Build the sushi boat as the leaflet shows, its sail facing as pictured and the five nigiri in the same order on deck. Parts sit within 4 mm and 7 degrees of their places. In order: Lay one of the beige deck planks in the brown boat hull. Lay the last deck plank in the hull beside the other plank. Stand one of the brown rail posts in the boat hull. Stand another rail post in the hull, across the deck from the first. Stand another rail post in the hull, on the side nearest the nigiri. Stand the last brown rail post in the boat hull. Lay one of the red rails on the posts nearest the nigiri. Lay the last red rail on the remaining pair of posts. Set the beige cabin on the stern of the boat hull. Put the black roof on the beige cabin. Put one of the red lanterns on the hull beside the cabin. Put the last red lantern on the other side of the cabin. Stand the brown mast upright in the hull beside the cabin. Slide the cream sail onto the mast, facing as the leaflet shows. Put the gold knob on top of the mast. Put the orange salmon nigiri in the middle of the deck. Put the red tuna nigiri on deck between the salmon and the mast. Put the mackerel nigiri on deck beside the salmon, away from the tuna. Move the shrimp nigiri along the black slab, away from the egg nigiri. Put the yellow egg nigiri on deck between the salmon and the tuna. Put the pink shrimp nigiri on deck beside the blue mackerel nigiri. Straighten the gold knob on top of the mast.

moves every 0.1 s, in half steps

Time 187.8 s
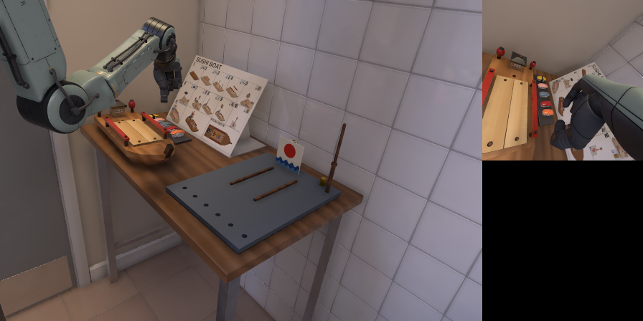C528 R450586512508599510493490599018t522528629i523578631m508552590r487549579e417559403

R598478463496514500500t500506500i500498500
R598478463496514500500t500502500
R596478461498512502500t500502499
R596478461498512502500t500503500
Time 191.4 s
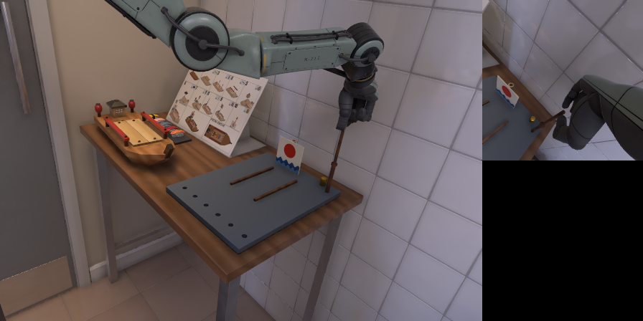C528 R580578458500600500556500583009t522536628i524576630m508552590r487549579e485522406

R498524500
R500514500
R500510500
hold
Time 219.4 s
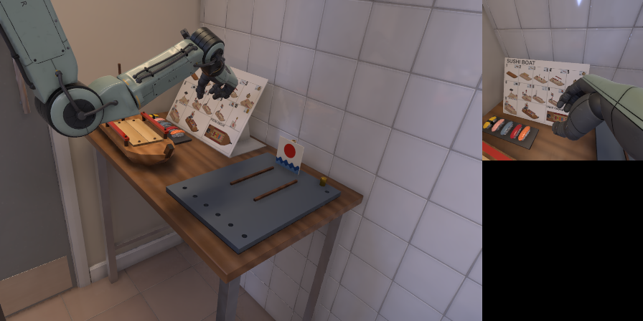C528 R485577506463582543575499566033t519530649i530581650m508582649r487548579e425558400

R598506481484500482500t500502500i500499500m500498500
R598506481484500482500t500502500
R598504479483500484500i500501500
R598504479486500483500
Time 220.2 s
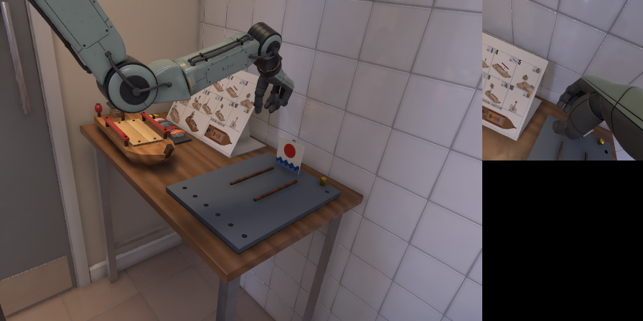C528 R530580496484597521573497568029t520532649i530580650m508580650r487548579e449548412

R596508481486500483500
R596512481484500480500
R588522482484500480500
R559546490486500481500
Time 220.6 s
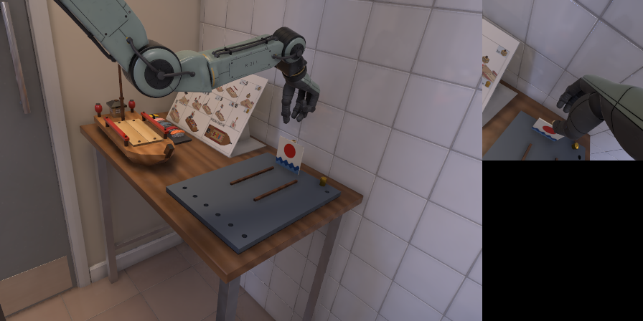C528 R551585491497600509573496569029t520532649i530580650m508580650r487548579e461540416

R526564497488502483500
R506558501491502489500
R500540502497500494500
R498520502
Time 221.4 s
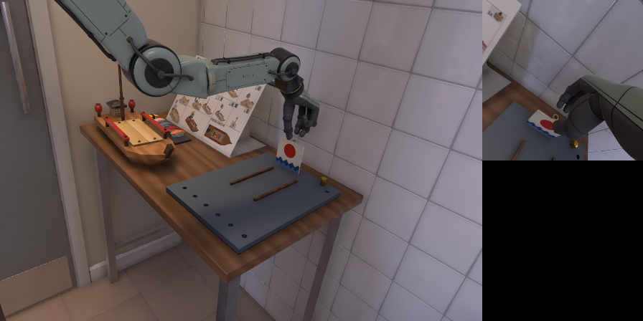C528 R553596490504600503573495569029t520532649i530580650m508580650r487548579e460540417

hold
R500514500
R500528500
R500532500
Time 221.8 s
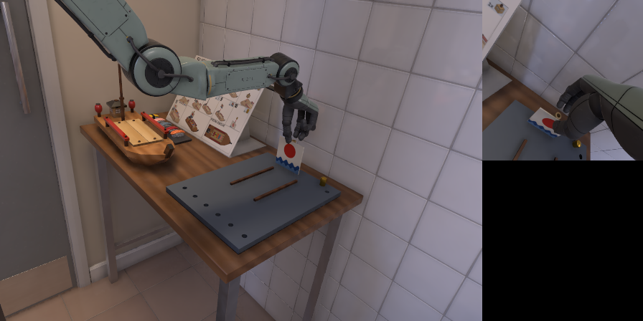C528 R553600490504600503573495569029t520532649i530580650m508580650r487548579e460540417

R500530500
R498526500
R500520500
R500514500
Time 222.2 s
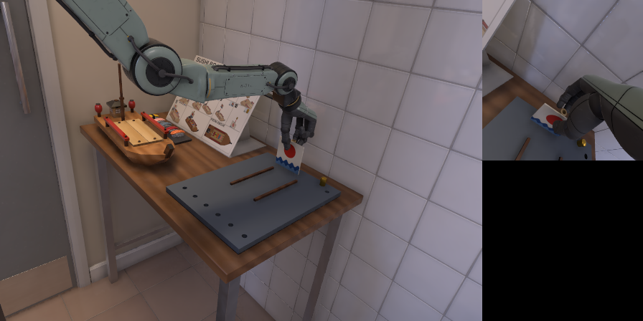C528 R553606490504600503573495569029t520532649i530580650m508580650r487548579e461539418

R500508500
hold
hold
Rt500501500i500498500m500498500
Rt500505500i500495500m500495500
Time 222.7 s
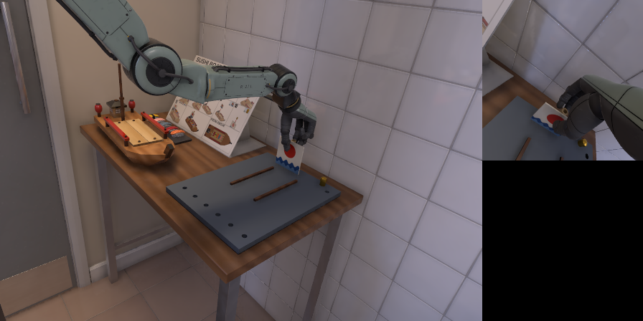C528 R553606490504600504573495569027t520533649i530579650m508579650r487548579e461539418

R500500500i500495500m500495500
Rt500504500i500495500m500495500
Rt500504500i500495500m500495500
Rt500504500i500495500m500495500
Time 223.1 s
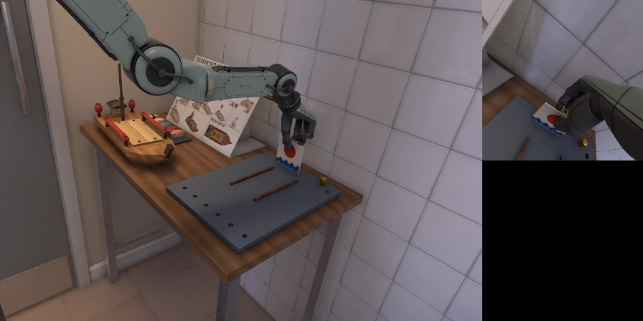C528 R553606490504600504573495569015t520539649i531572650m508572650r487548579e461539418

Rt500504500i500494500m500495500
Rt500499500i500497500m500499500
Rt500504499i500498499m500499499
Rt500509497i499498498m500497498r500500497
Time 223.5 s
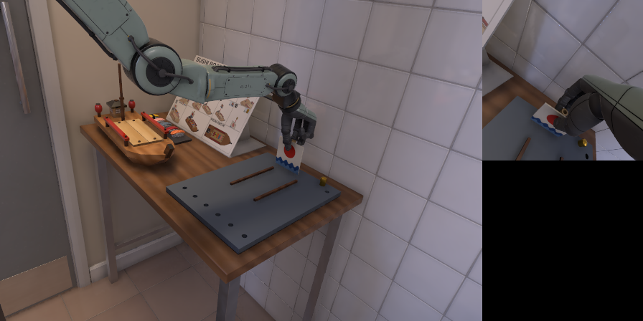C528 R553606490504600504573495569012t520539649i531570650m508571650r487548579e461539418

Rr500500496
Ri499496499m500496499
Rr500500497
Rm500495498r500500497
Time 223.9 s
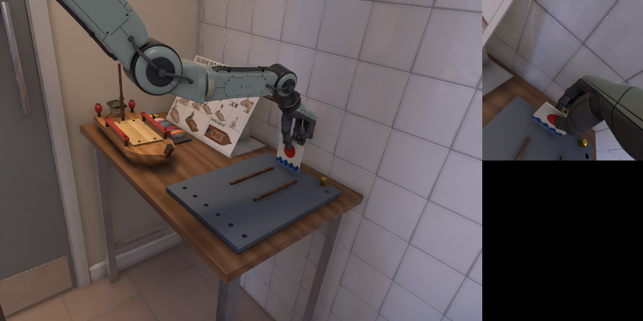C528 R553606490504600504573495569011t520540648i531570650m508571650r487548574e461539418

Rr500500497
R500496500r500501497
R500482500
R500466500t501508498r500501497
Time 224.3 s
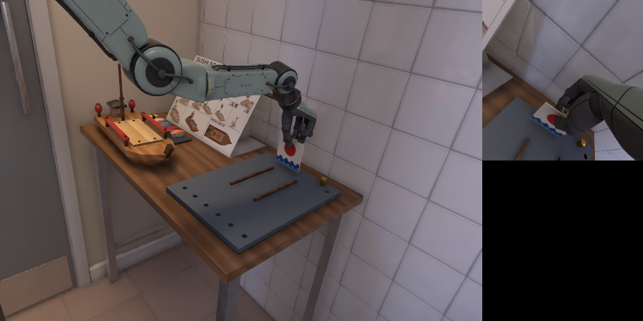C528 R553604491504600504573495569011t520540648i531570650m509570650r487549571e460539417

R500454500
R500448500r500501498
R500444500
R496438502r500502499
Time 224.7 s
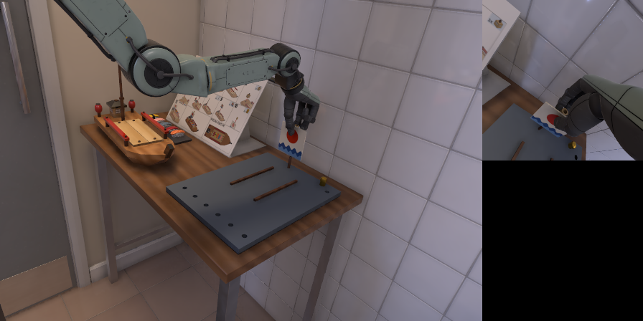C528 R553591491504600504573494569011t520540648i531570650m509570650r487551568e460540417

R473432509500502500500
R446430517
R423442525
R409456529
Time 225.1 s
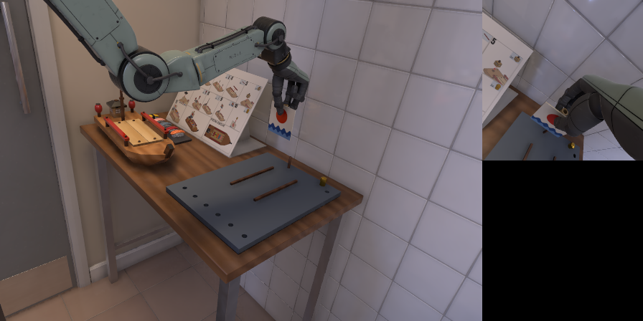C528 R540577495505600504573494568011t520540648i531570650m509570650r487552568e454543418

R403464531500502502500
R402466533
R404468533
R404466533498500502500
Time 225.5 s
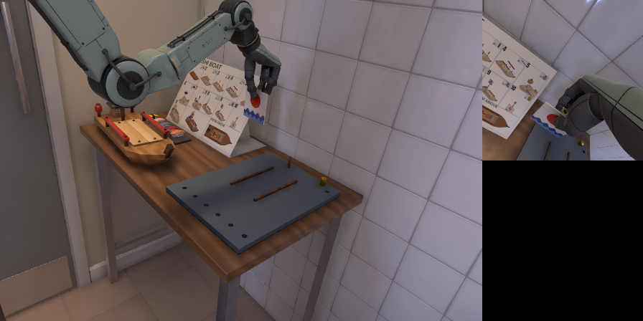C528 R518570502505600504574494567011t520540648i531570650m509570650r487552568e443548419

R402466533
R400466533500502502500
R400466533
R402466533
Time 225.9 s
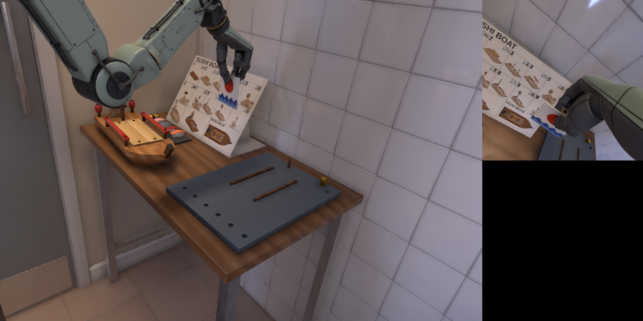C528 R497562509505600504575494566011t520540648i531570650m509570650r487552568e434550421

R404466533
R404466533
R402466533498502502500
R402466533
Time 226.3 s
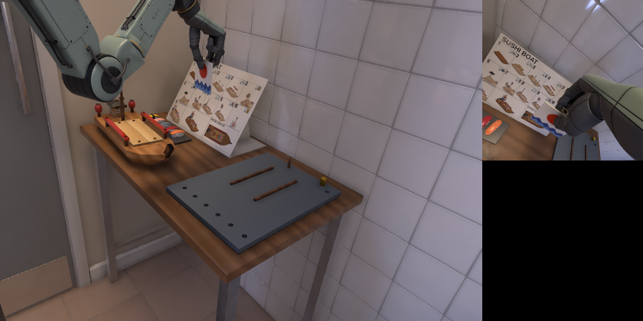C528 R475554516504600503576495565011t520540648i531570650m509570650r487552568e427549426

R403464531
R405464531500500500500
R405466531
R405464531500502502500
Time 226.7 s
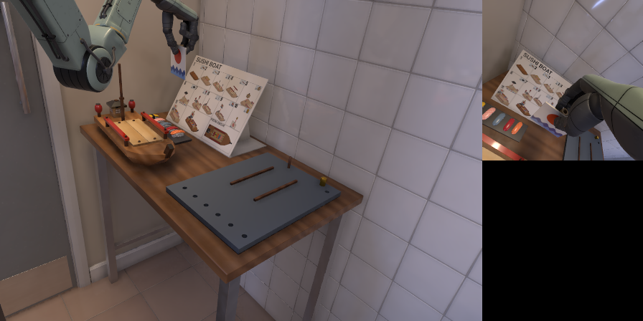C528 R453546523505600504576494565011t520540648i531570650m509570650r487552568e419547434

R405464531
R405464531
R405466531
R405466531
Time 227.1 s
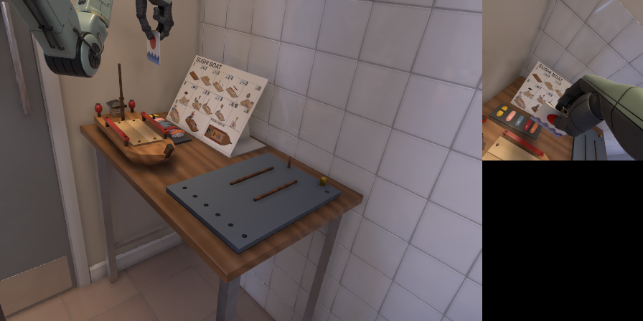C528 R432538531504600503576495564011t520540648i531570650m509570650r487552568e409542442

R405464531500502500500
R405464531
R403468531
R407480529500500502500
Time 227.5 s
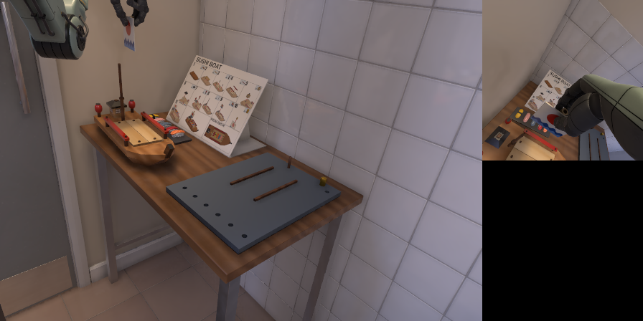C528 R410531538504600503577495563011t520540648i531570650m509570650r487552568e398535451

R434516522500502502500
R463550512
R485554505
R498540500
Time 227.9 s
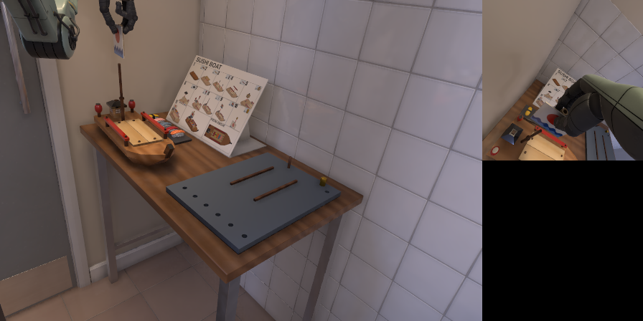C528 R402540540504600503578495563011t520540648i531570650m509570650r487552568e393535449

R502520498
R502508498
R500500500
hold
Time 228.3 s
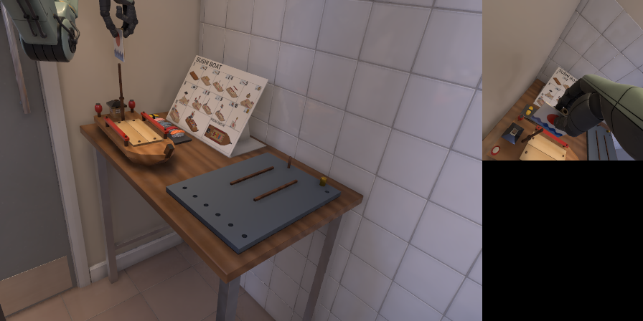C528 R403542540504600503578495563011t520540648i531570650m509570650r487552568e394537448

hold
hold
hold
R491502491500496498500
R483504484500492498500
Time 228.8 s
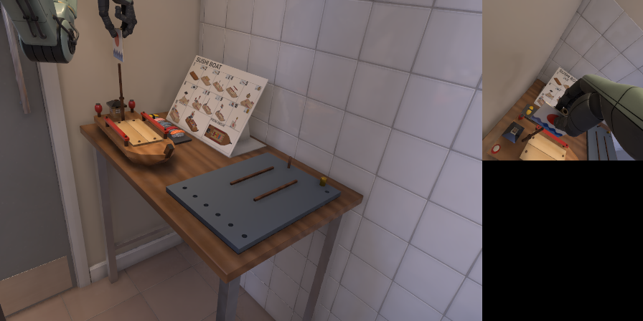C528 R401542539504600503576495564011t520540648i531570650m509570650r487552568e393537447

R487510489500494500500
R496516496
R500514498
R502510500
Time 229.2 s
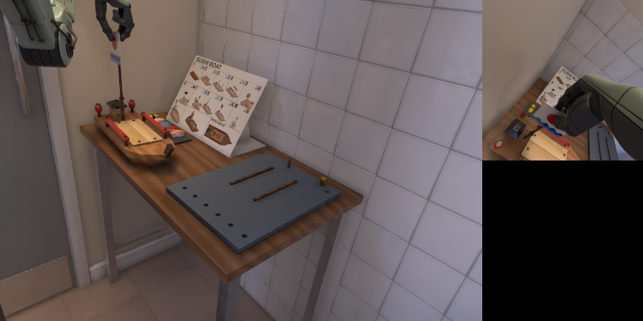C528 R400545538504600503575495566011t520540648i531570650m509570650r487552568e393539445

R500508500
R500508500
R500508500
R500510500
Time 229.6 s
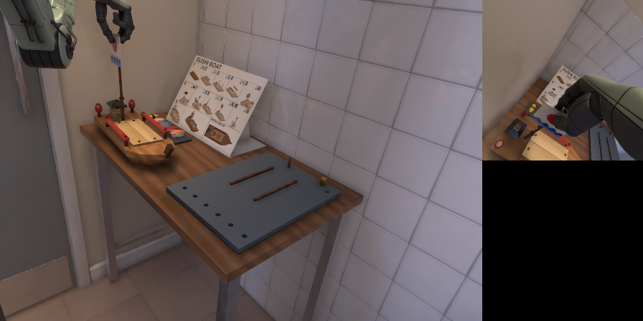C528 R400547538504600503575495566011t520540648i531570650m509570650r487552568e393540444

hold
hold
R500500498
hold
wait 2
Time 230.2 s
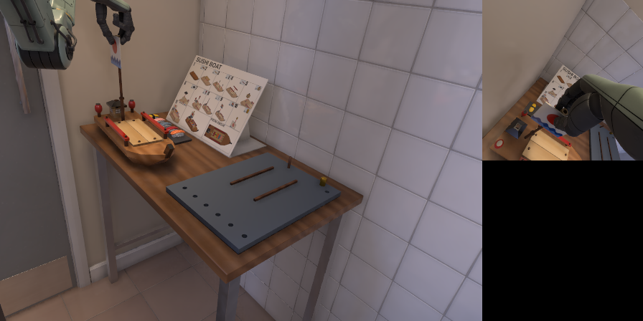C528 R400548538504600503575495566011t520540648i531570650m509570650r487552568e393540444

R502518502
R506538505t499508498i500497499
R509546507498500504500
R513544509495500506500
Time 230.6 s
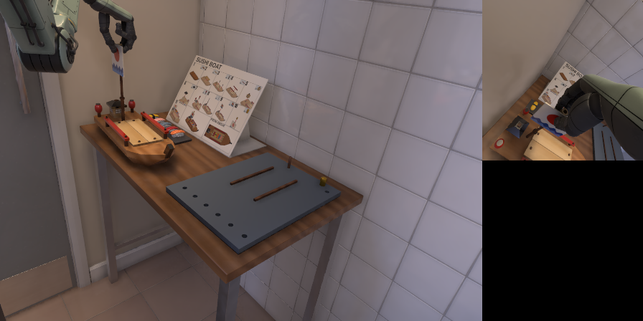C528 R402556539503600502575497566011t520540648i531569650m509570650r487552568e395542442

R513544509495500506500
R511544509497500506500
R509544509497500506500
R508544505498500504500
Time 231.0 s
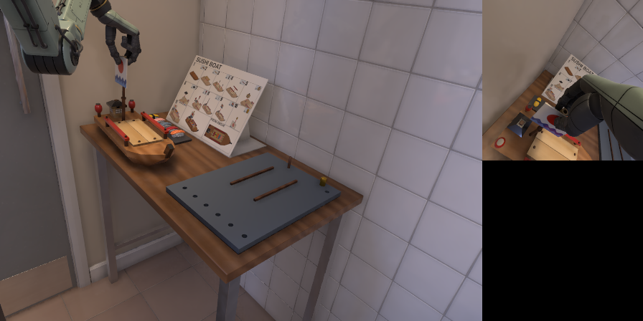C528 R404566541498600498575502566011t519540648i531569650m509570650r487552568e397542441

R500542500
R494540495502500498500t501508498
R489532491505500494500
R485522487507500493500
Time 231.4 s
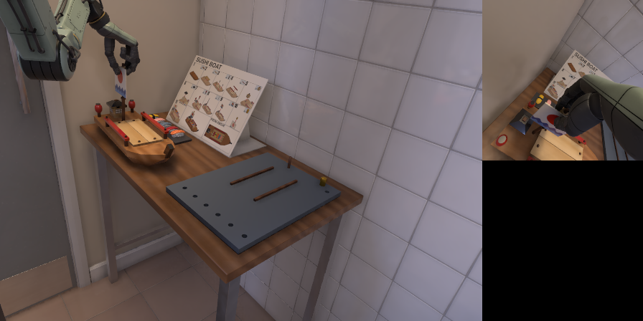C528 R402574540501600500575499566011t520540649i531569650m509570650r487552568e397545437

R485512489507500493500
R491508491505500494500
R494506495
R498508498
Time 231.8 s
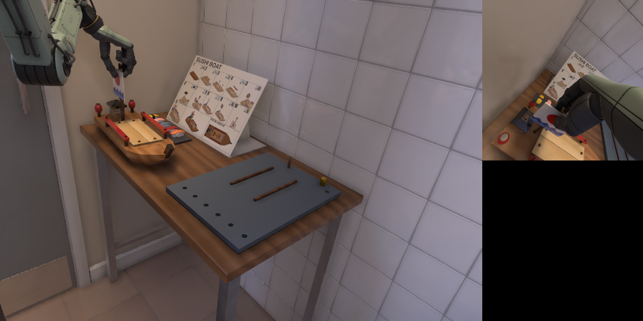C528 R400576538504600503575495566011t520540649i531569650m509570650r487552568e396547434

hold
hold
hold
Rt500504499i500499499m500498499
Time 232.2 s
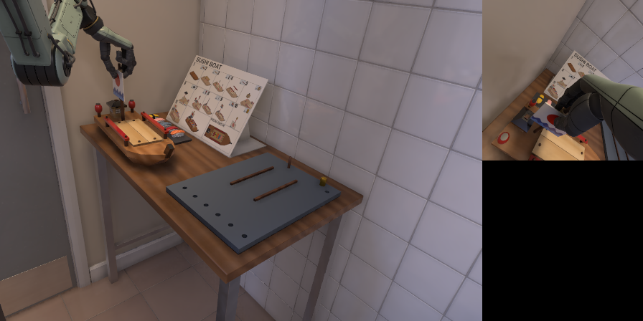C528 R400576538504600503575495566011t520540649i531569650m509570650r487552568e396547434

Rt500501500i500499500m500499500
Rt500499500i500501500m500501500
Rt500499500
Rt500499500i500501500m500501500
Rt500499500i500502500m500501500
Rt500495500i500506500m500506500r500500501
Rt500492500i500509500m500509500r500498505
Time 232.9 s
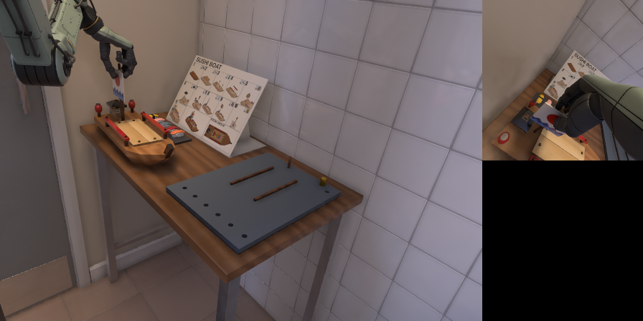C528 R400576538504600503575495566018t520536649i531573650m509573650r487552568e396547434

Rt500494500r500497508
Rt500498500r500497508
Rr500499506
Ri499501500
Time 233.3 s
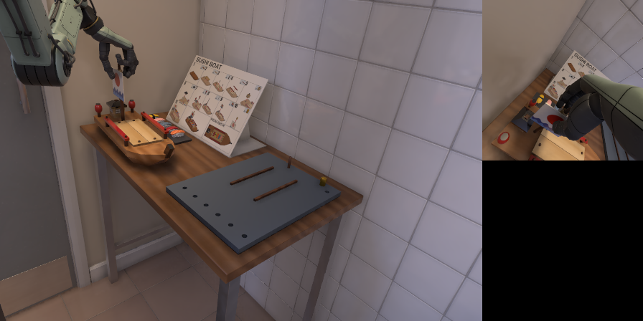C528 R400576538504600503575495566031t519531649i531580650m509581650r487548578e396547434

Rr500500502
hold
R500490500
R500474500
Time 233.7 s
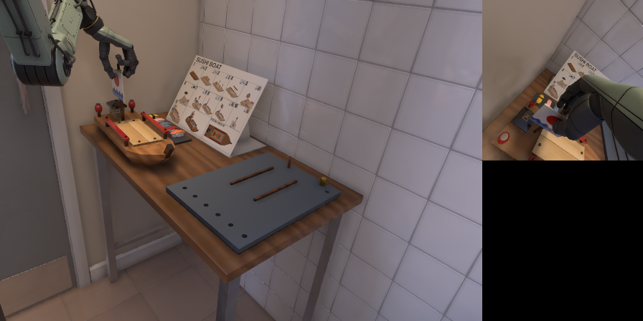C528 R400575538504600503575495566031t520531649i530581650m509581650r487548579e396547434

R500458500t500499500i500501500m500501500
R500448500
R513442495
R535440487
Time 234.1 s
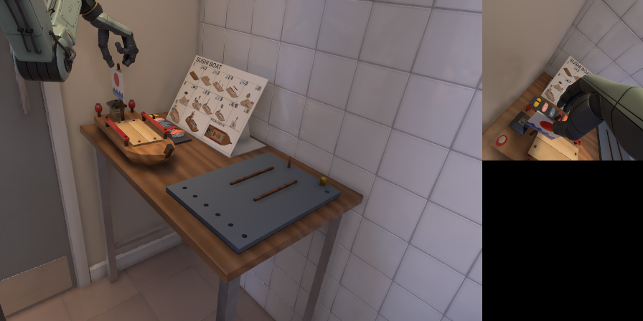C528 R401564538504600503575495566032t519530649i530582650m509582650r487548579e396545437

R561456476
R583486468
R596510461
R600516461
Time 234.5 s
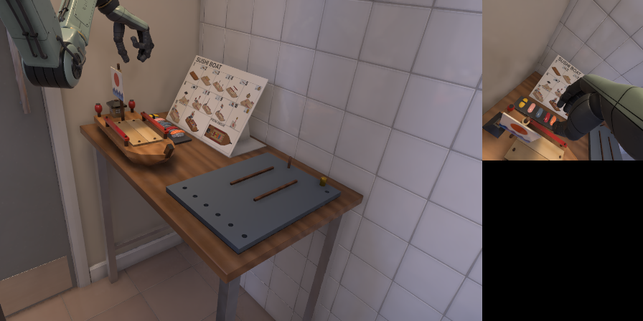C528 R418560531504600503575495566033t519530649i530582650m509582650r487548579e403548433

R598516461
R598516461
R598516461
R598516461
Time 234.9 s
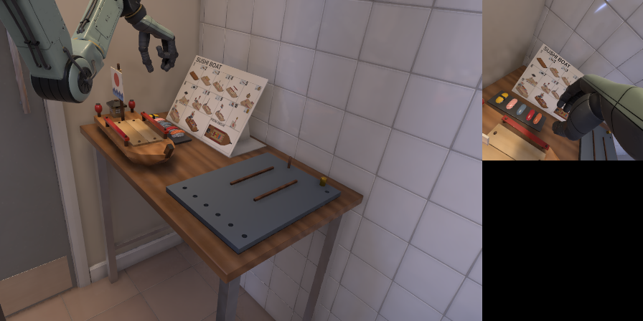C528 R440563522503600503575495566033t519530649i530582650m509582650r487548579e411552424

R598518461
R598516461
R596516463
R596516461
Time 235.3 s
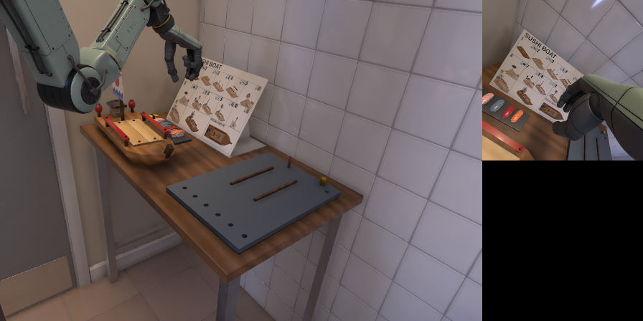C528 R462567514503600503575496566033t519530649i530582650m509582650r487548579e418555418

R598516461
R598516461
R598516461
R598516463
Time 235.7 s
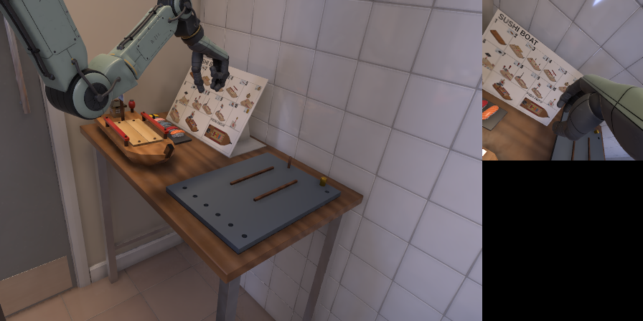C528 R484571505503600503575496566033t519530649i530582650m509582650r487548579e425555414

R598514463
R596514461
R596516461
R598516461
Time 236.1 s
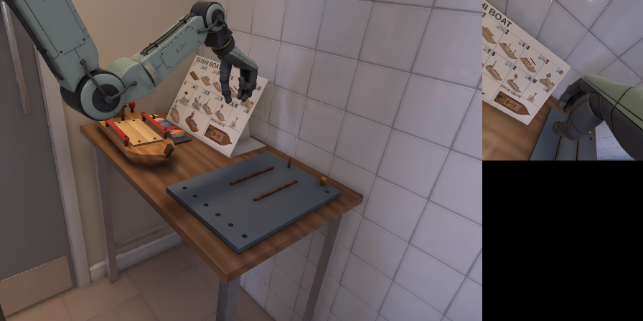C528 R506575496503600503575496566033t519530649i530582650m509582650r487548579e433554412

R598516461
R596516461
R596514463
R596514463
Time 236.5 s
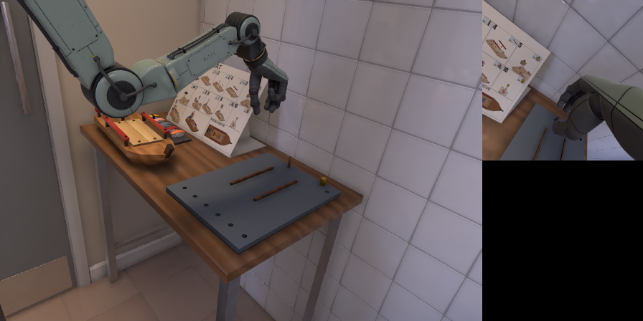C528 R528578487503600503575496566033t519530649i530582650m509582650r487548579e444550412

R598516461
R598516461500502498500
R598514461
R598514463
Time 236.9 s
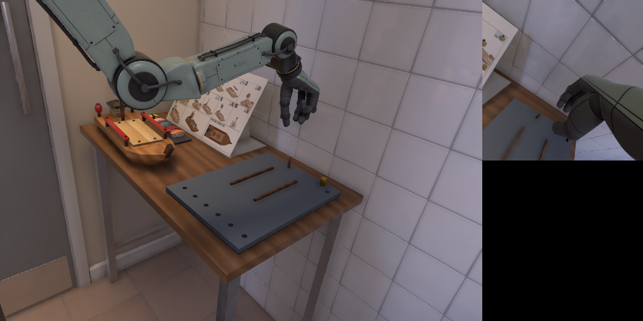C528 R550582478503600503575496565033t519530649i530582650m509582650r487548579e456544411

R596516463
R596518463
R586526466
R565542474
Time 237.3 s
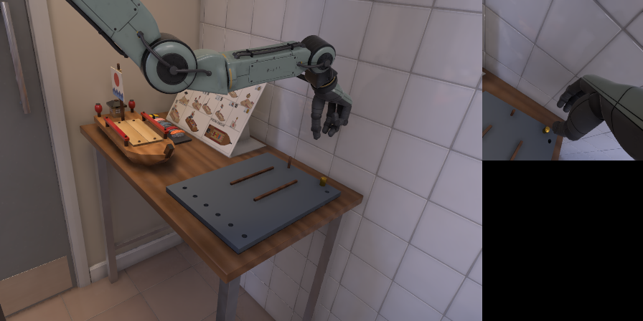C528 R571586470503600503575496565033t519530649i530582650m509582650r487548579e471534411

R542554484
R519550494
R504538502
R498520504
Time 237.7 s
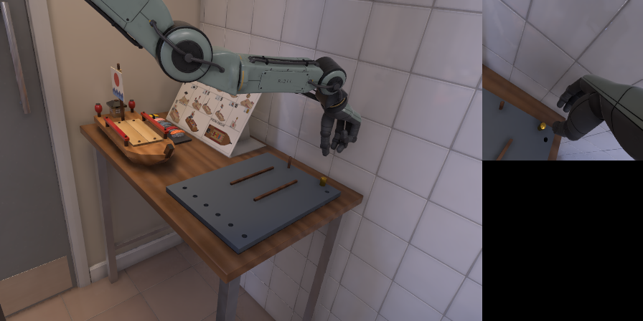C528 R577597468503600503576495565033t519530649i530582650m509582650r487548579e477529411

R498506502
hold
hold
hold
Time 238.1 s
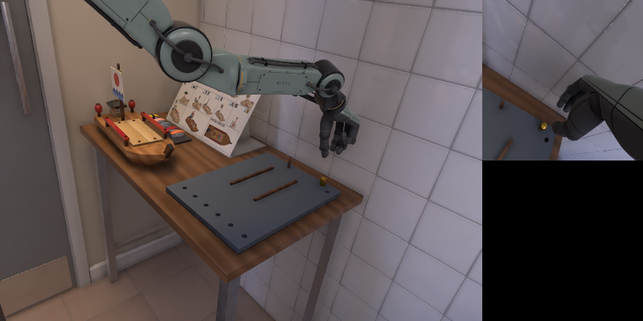C528 R577598468504600503576495565033t519530649i530582650m509582650r487548579e476529411

R500506500e500506500
R500522500e500520500
R500538500e500534500
R500546500e500540500
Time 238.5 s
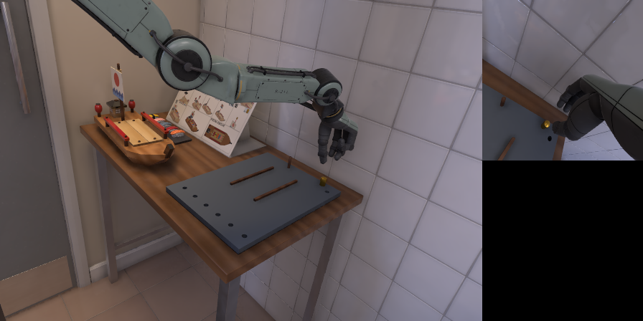C528 R577604468504600503576495565033t519530649i530582650m509582650r487548579e477533411

R500548500e502540500
R500544500e502540500
R500532500e498542500
R500516500e498534498
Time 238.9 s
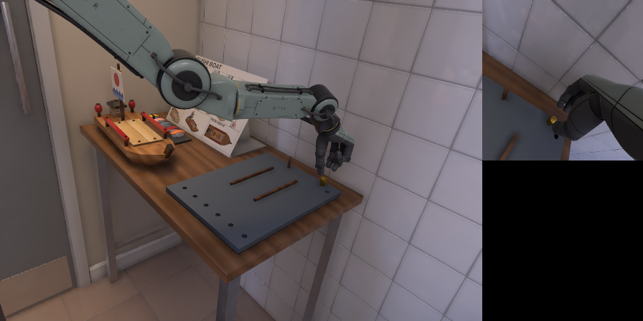C528 R577613468504600503576495565033t519530649i530582650m509582650r487548579e477542411

hold
hold
R498514500502500500500
R498530500
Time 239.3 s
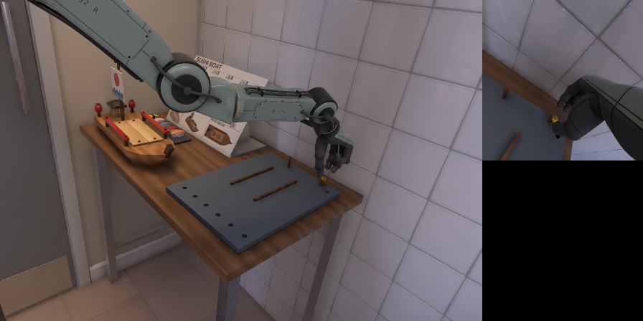C528 R577615468504600504576495565033t519530649i530582650m509582650r487548579e477544411

R500536500
R502532500
R500528500
R498522500500502500500
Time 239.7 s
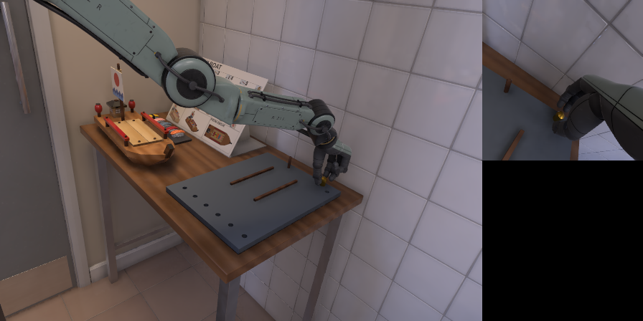C528 R577622468504600504576495565033t519530649i530582650m509582650r487548579e479541411

R498514500
R500508500500500500500
R502504500
hold
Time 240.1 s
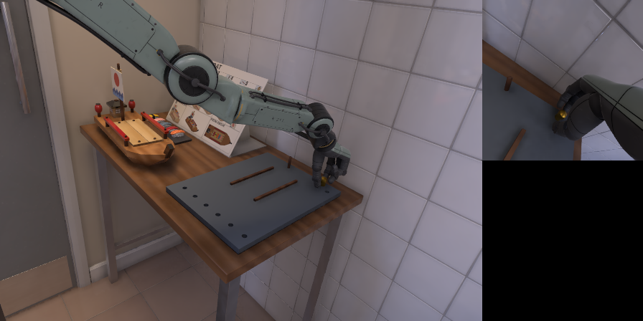C528 R577624468504600504576495565033t519530649i530582650m509582650r487548579e480540412

hold
Rt500502500i500498500m500498500
Rt500506500i500495500m500495500
Rm500495500
Rt500505500i500495500m500494500
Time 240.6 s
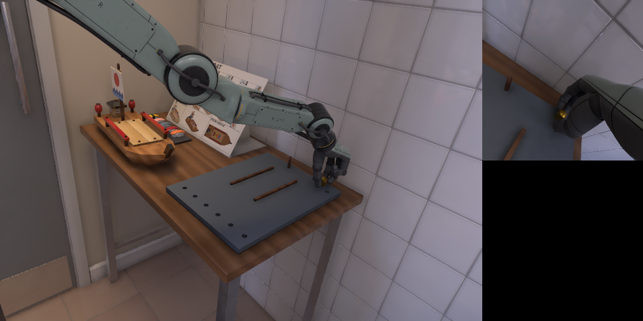C528 R577624468504600504576495565024t520535649i530578650m509577650r487548579e480540412

Rt500504500i500495500m500494500
Rt500504500i500495500m500494500
Rt500505500i500495500m500494500
Rt500505500i500495500m500494500
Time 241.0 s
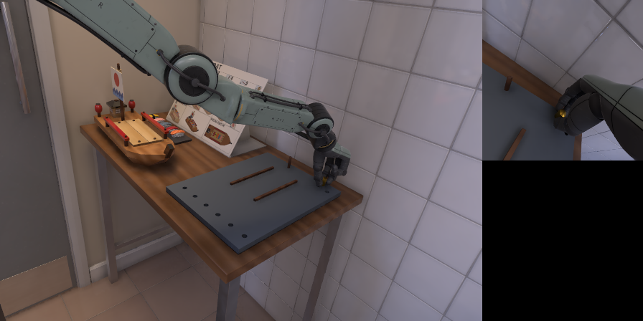C528 R577624468504600504576495565013t520539649i531572650m509570650r487548579e480540412

Rt500501499i500499499m499499499
Rt500505498i500498499m499499498r500500499
Rt500506498m500499499r500500496
Ri499497499
